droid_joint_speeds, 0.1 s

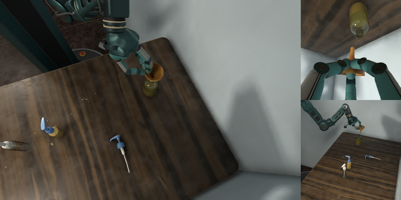R joints 10 25 110 -34 -110 -75, 575 -134 208, 63 -2 -78, 42 85 31, 0, tips 0 -8 152, 6 4 151, -8 5 152. Torso joints 661. Camera 662 -399 685, -6 34 -94, 93 36 7

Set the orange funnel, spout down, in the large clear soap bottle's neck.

[-0.13, -0.12, 0.08, -0.07, 0.09, -0.08, 1.00, 0.000, 0.000, 0.000, 0.000, 0.000, 0.000, 0.000, 0.000, 0.000, 0.000]
